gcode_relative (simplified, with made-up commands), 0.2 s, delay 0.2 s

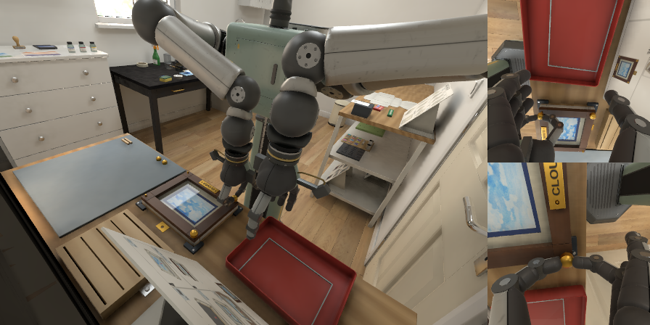R 370 132 47, -10 -1 -99, -99 -1 10, 12, tips 0 -18 128, 23 82 144, 0 12 130, -23 84 143. L 443 273 143, 1 -1 -100, 100 1 1, 105, tips 0 62 145, 23 -60 147, 0 -61 146, -23 -60 147. Base. Camera 763 404 498, -69 -46 -56, -60 79 11

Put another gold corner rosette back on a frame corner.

T1 G91 G1 X0.6 Y0.7 Z-2.2 A0.0 B0.0 C0.0 S0.0
T2 G91 G1 X0.0 Y0.0 Z0.0 A0.0 B0.0 C0.0 S105.1
